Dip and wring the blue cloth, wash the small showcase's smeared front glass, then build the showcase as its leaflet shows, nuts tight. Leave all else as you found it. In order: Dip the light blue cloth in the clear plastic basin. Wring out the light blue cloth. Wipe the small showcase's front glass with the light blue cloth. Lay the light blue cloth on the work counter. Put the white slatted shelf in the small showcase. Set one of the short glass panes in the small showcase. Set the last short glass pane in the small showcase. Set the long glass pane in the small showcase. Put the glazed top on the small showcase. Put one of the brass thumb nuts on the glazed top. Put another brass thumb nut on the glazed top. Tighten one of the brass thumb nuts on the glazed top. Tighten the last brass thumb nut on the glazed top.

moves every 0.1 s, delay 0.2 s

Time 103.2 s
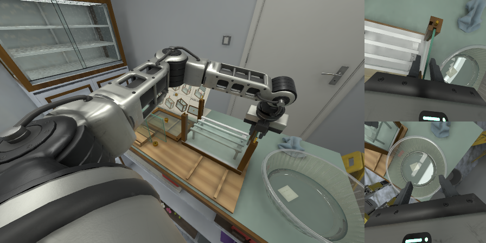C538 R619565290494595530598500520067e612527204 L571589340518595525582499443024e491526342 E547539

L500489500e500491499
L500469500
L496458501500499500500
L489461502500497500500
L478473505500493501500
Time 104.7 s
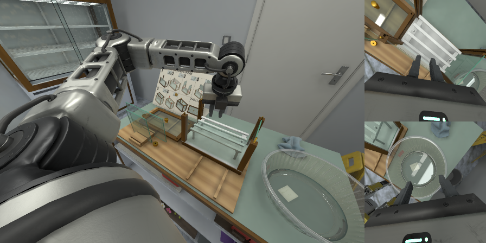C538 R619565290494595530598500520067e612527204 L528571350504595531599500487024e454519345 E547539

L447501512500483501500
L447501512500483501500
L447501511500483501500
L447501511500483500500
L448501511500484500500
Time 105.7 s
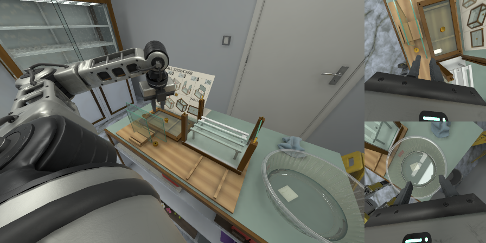C538 R619565290494595530598500520067e612527204 L471573362486595527588500548024e412536327 E547539

L462509516500482500500
L462510515500482500500
L462509515500482501500
L471507512500486501500
L487503506
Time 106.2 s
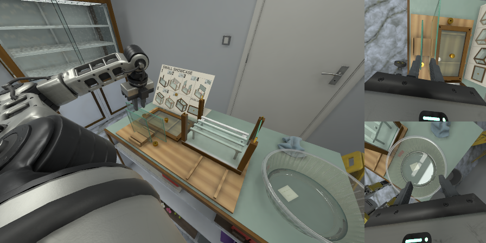C538 R619565290494595530598500520067e612527204 L449577370478595520567500574024e404541318 E547539

L498500501501499500500
hold
L500500500
hold
hold
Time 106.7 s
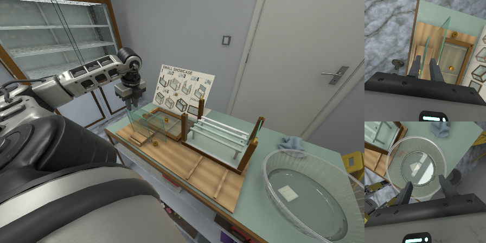C538 R619565290494595530598500520067e612527204 L442579373475595518557500582024e403542317 E547539

hold
L500512501
L500524501
L500527501e499502498
L501523501e500504499
L501522501
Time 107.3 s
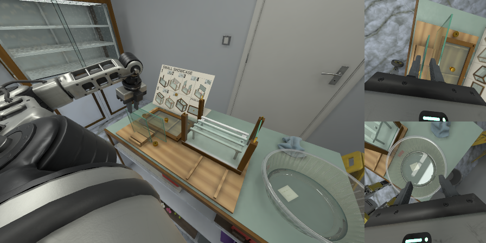C538 R619565290494595530598500520067e612527204 L442584374475595518557500582024e403542316 E547539

L500521500
L500513500
hold
hold
L500500500500499500476
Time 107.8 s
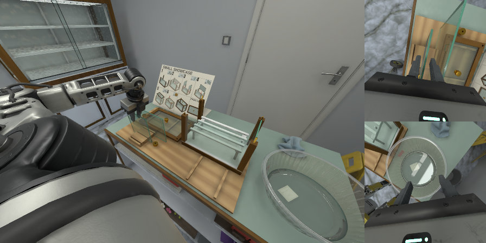C538 R619565290494595530598500520067e612527204 L442595374475595518557500582024e403542316 E547539

L500500500
hold
hold
hold
hold
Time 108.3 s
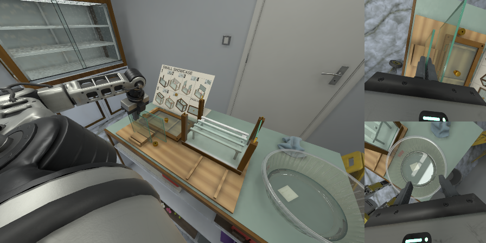C538 R619565290494595530598500520067e612527204 L442595374475595518557500582004e403542316 E547539

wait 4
L500486499
L502473497
L512473489499501500500
L524480480
L535487472500502500500
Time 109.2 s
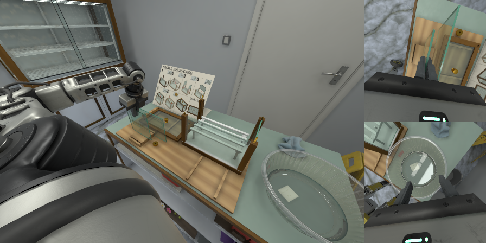C539 R619565290494595530598500520067e612527204 L443588373475595517557500582004e403542316 E547539

L540491468e512497515
L542493466500502500500
L542493466500502500500
L541494466499502500500
L539492468499503500500
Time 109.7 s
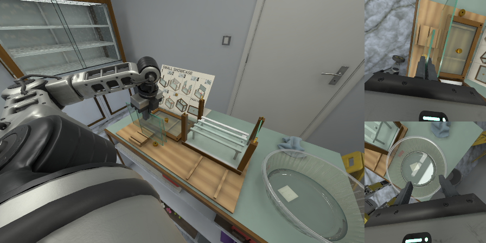C538 R619565290494595530598500520067e612527204 L462582357475595519560500580004e408540322 E547539

L533490473499507499500
L525487480499510499500
L518485486500513499500
L513483490500515499500
L510482493499516500500
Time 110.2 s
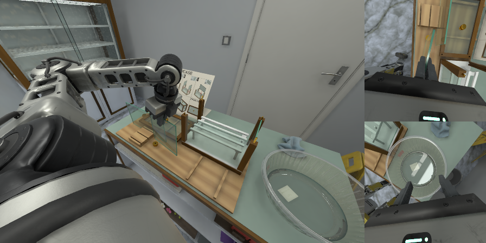C538 R619565290494595530598500520067e612527204 L479577343477595520569501572004e419532333 E547539

L507482495499517500500
L506481496500518500500
L505480498500518500500
L505479500499518500500
L504480501499518500500
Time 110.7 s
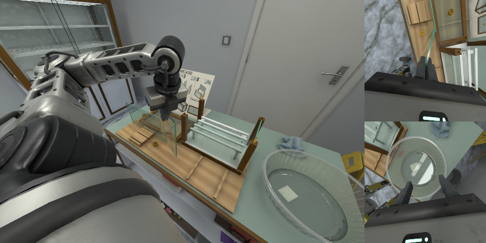C538 R619565290494595530598500520067e612527204 L484567340485595526588501547004e422529335 E547539

L505480502500519499500
L505479503500519499500
L506478505499518500500
L506478506499518500500
L507478508500519500500
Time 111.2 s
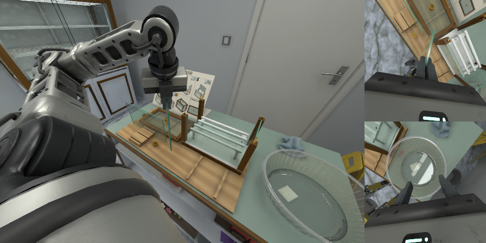C538 R619565290494595530598500520067e612527204 L486556341496596528599501514004e421528334 E547539

L507477510500519500500
L508477511500518500500
L509479513500517500500e503491501
L511481516500517499500
L513483519500516499500
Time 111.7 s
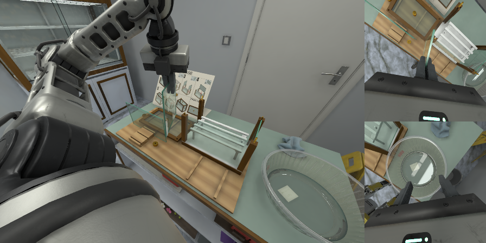C538 R619565290494595530598500520067e612527204 L490544346505596527598501479004e423525335 E547539

L517487525500514500500
L521490530500512500500
L526494536500510500500
L530498542500508500500
L532500545500507500500
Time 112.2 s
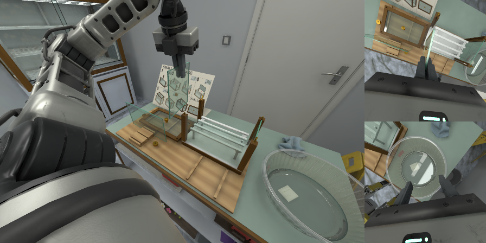C538 R619565290494595530598500520067e612527204 L499537359512596524589500454004e429520338 E547539

L530501543501507500500e530488508
L523507532501505499500e522491505
L515511520501503499500e512499503
L507509510
L502503503
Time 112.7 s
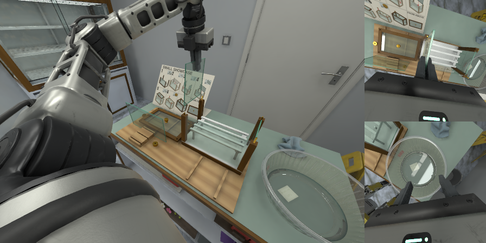C538 R619565290494595530598500520067e612527204 L514539379515596522583500444004e443514342 E547539

L500500499500500500500
hold
hold
hold
L499499500
hold
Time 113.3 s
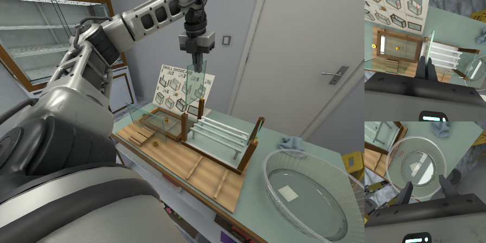C538 R619565290494595530598500520067e612527204 L515540381515596522582500443004e445515342 E547539

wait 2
L501502499
L501505499
L500508499
L500510499
L500511500
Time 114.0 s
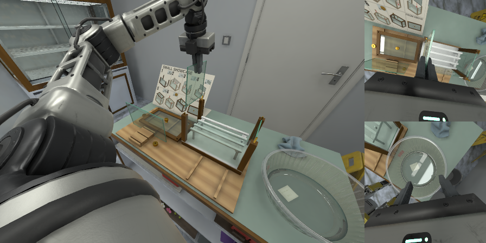C538 R619565290494595530598500520067e612527204 L515542381515596522582500443004e445515343 E547539

L500511500
L500507500
hold
hold
hold
